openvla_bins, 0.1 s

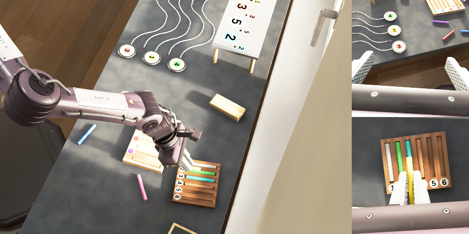R 33 128 1484, 41 58 71, -20 81 -55, 9. L -309 -411 1630, 60 75 27, -61 65 -44, 110. Camera 2135, 3 -55 -83

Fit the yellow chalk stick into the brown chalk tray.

135 139 124 128 126 125 18 128 128 128 128 128 128 255
